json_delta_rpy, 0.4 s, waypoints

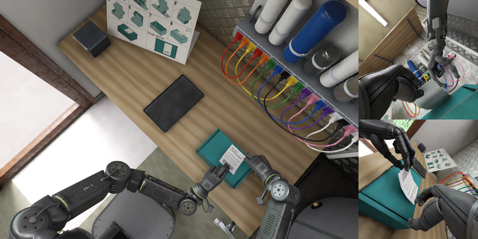R 656 -208 107, 16 1 -99, 27 96 5, 36, tips 13 15 104, 20 63 105, 5 64 105, -8 34 56, -18 33 50. L 578 -135 124, 92 -7 -38, -37 3 -93, 0, tips 12 -36 104, 17 -48 106, 3 -48 106, -9 -36 47, -18 -35 43. Base. Camera 449 -6 1059, 17 14 -98, 64 -77 0

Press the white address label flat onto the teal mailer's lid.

{"right": {"position": {"x": 2.3, "y": 68.4, "z": -12.3}, "thumb": {"thumb_x": -0.3, "thumb_y": 0.2, "thumb_z": 0.0}, "index": {"index_x": 0.3, "index_y": -0.7, "index_z": 0.1}, "middle": {"middle_x": 0.0, "middle_y": -0.2, "middle_z": 0.4}, "ring": {"ring_x": -0.1, "ring_y": 0.2, "ring_z": 0.0}, "little": {"little_x": 0.1, "little_y": 0.0, "little_z": 0.0}}, "left": {"position": {"x": -3.0, "y": 1.2, "z": -9.5}, "thumb": {"thumb_x": -0.7, "thumb_y": -0.8, "thumb_z": -0.2}, "index": {"index_x": 0.6, "index_y": -0.6, "index_z": 0.2}, "middle": {"middle_x": 0.5, "middle_y": -0.5, "middle_z": -0.6}, "ring": {"ring_x": -0.2, "ring_y": -0.1, "ring_z": -0.1}, "little": {"little_x": -0.2, "little_y": 0.0, "little_z": -0.2}}, "base": {"forward": -0.1, "left": 0.0, "turn_left": 0.0}}
